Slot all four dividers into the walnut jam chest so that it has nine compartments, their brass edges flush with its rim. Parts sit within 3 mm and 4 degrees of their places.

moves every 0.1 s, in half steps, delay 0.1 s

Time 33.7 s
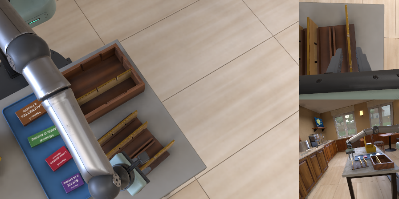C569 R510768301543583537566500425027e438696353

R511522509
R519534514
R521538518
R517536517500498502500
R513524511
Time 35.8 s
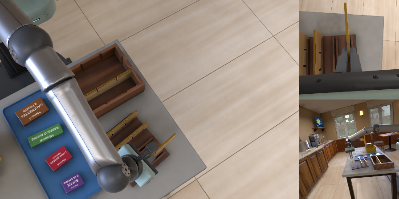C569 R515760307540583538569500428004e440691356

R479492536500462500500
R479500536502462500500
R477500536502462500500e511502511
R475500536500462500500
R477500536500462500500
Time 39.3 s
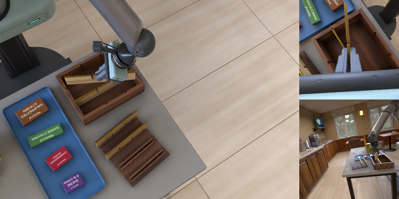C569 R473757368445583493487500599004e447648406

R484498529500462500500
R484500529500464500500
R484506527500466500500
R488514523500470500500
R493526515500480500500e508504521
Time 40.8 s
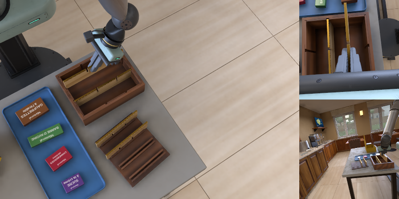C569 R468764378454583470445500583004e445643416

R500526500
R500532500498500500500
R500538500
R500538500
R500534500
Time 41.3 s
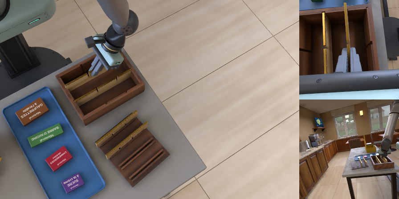C569 R468773378453583469445500584004e449648416

R500524500
R500516500
hold
hold
R500502500500500500523
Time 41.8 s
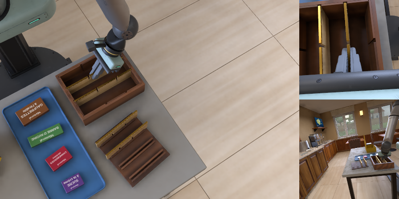C569 R468778378454583469445500583004e452651415

hold
hold
hold
R500496500
R500480500
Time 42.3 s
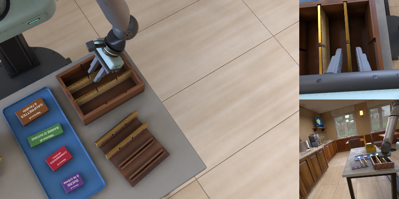C569 R468778378454583469445500583027e453652415

R500462498
R507446489500500502500
R518440473500498502500
R535458447498496504500
R548482424496494506500
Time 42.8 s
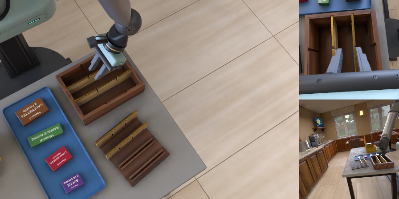C569 R470766373453583468444500583027e447646415

R555498414496494506500
R555500414496494506500
R555500414496492506500
R557500414496492506500
R555500414494494505500
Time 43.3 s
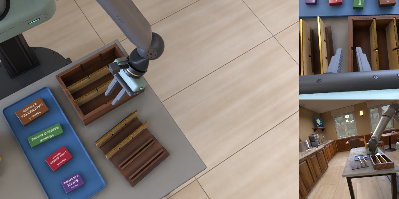C569 R485764350451578463439499579027e454657405

R555500414494494503500
R553502418496492504500
R548504428496494504500
R534514451496496502500
R518520473498496502500
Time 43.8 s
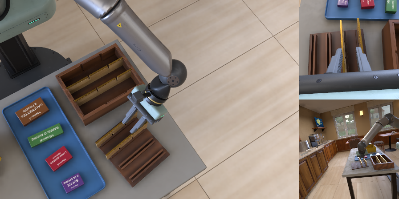C569 R499765328449575457435500576027e461674394

R507514489
hold
hold
hold
R495512494
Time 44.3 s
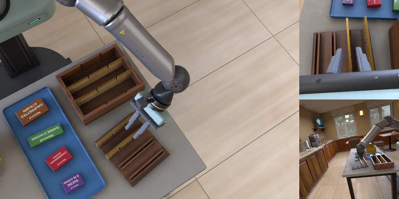C569 R500767326449574456434500575027e462680392

R485522487
R476534478
R474540476
R478536480
R483524487
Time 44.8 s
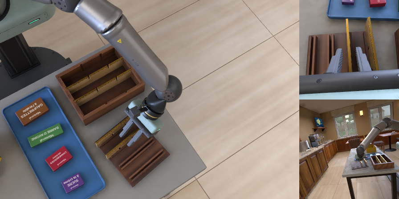C569 R495775321449574456434500575027e462682390

R491510493
hold
hold
R500500500500500500473
hold
hold
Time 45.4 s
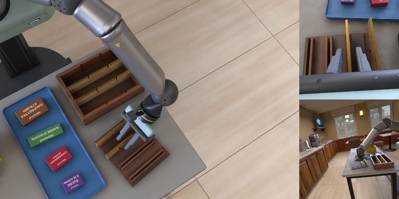C569 R494777320449574456434500575025e462683389

hold
R500496500
R500480500
R500458500
R502428500e489456515
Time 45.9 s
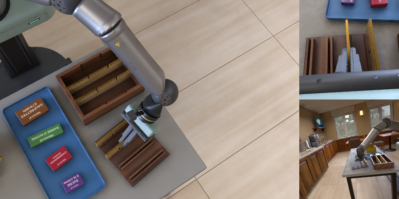C569 R494776320449574456434500575004e462682389

R498412504500502500500
R491426517500514500500
R482450527500528500500
R477476534500534500500
R473492538500538500500
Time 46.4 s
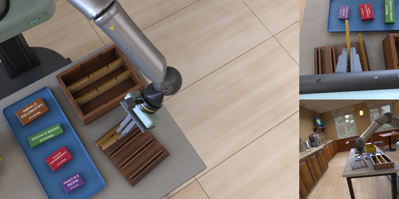C569 R492757323446574461442500582004e458671392

R475500540500538502500
R477500540500538502500
R475500540500538500500
R475500540500538500500
R477500540502538500500
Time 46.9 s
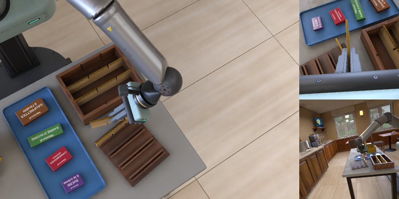C569 R485756334435574482475501597004e458671391

R479500540502538500500
R477500540500538500500
R479500540500538500500
R479500540500536500500
R479500540502536500500
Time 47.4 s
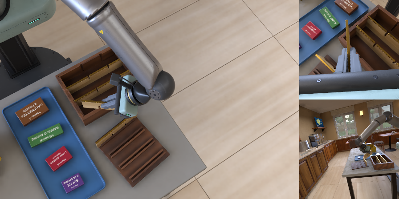C569 R479756346433574507511501599004e456668390

R479500540502538500500
R481500541500538500500
R481498541500538500500
R481500541500538500500
R483500539500538500500
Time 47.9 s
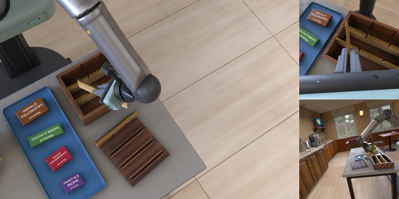C569 R473756357440574530545501589004e452662389

R483500539500538500500
R483498539502538500500
R483500537502536500500e483476507
R483506535500534500500
R485516533500532500500
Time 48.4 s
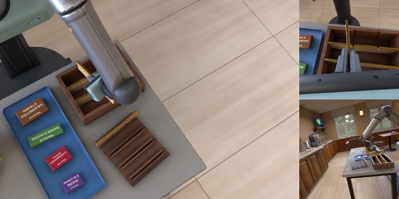C569 R468757368454574550574500567004e447656390

R490526519500520500500
R497534508
R500524502500502500500
hold
hold
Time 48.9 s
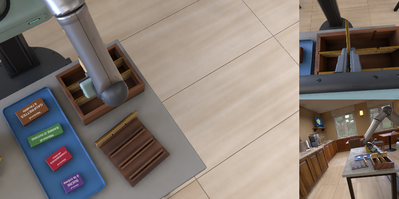C569 R466763373463574556583501555004e447656389

hold
R502502500500498500500
R500504500500498498500
R500508500
R500512500
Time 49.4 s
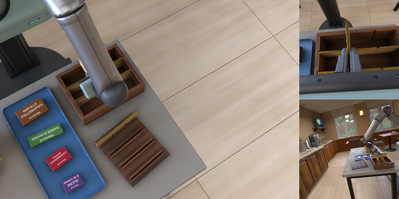C569 R466763373463574556583500556004e447656389

R500518500
R500526500
R500534500
R500538500
R500538500
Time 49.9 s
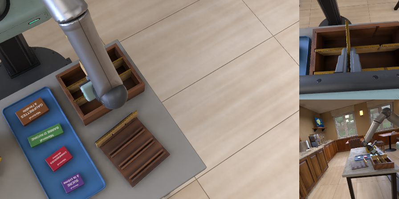C569 R466769372463574556583500555004e449659387

R500534500
R500526500
R500516500
hold
hold
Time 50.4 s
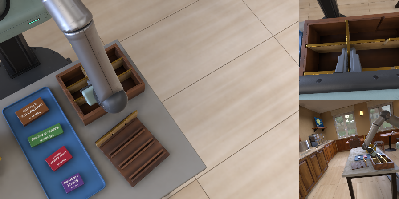C569 R466777373463574556583500555004e451665385

R500500500500500500523
hold
hold
hold
R500498500
R500480500
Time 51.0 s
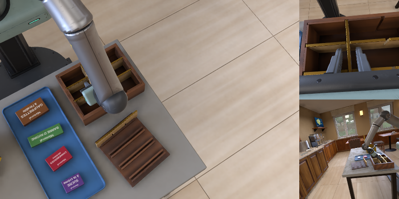C569 R466777373463574556583500555027e451665385

R500458498
R505442492498508500500
R509440485500518500500
R512462475500528500500
R517488465500536500500e492504479
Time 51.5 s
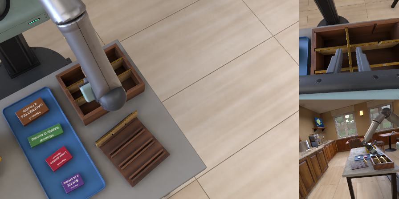C569 R467766371467574558587500550027e447658386

R519498463500538500500
R519500463500538500500
R519500461500538500500
R519500461500538500500
R519500463500538500500
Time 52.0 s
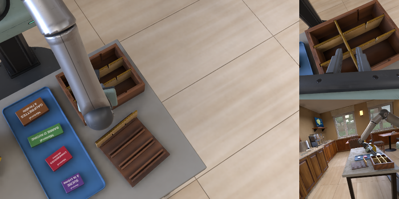C569 R472764361489575566599500517027e444660379

R519500461500538500500
R517500459498540500500
R517500459498540498500
R519500461500538498500
R519500459500538500500
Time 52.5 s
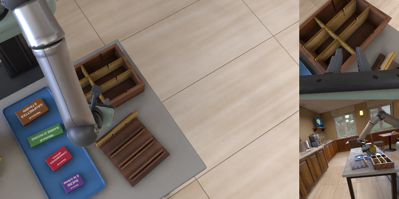C569 R477764350513575565598500480027e440661373

R519500459498538500500
R518500457498538500500
R518500457500538500500e495502494
R520500457500538500500
R517500461500536500500
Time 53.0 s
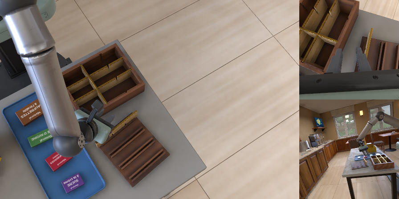C569 R482764338536575556584500446027e437661370

R515502463500534500500
R510512473498526500500
R507522483498516500500
R503516492
hold
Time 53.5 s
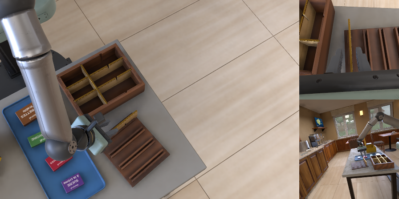C569 R486767330549576544567500426027e436662368

hold
R507510507
R515524513
R522534520
R524538524
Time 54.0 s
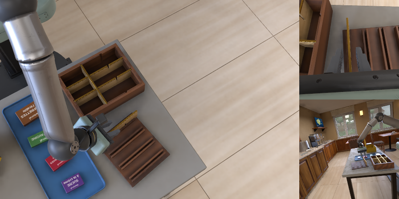C569 R487770331549576543566500425027e437664368

R522534520
R515524515500502500500
R507512507
R502504502
hold
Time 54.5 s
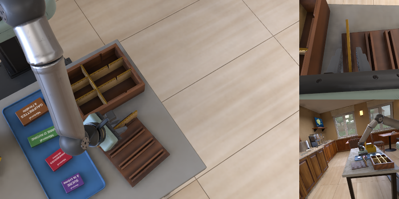C569 R492777335549576543566500425027e440667368

hold
R500500500500500500473
hold
hold
hold
R500496500
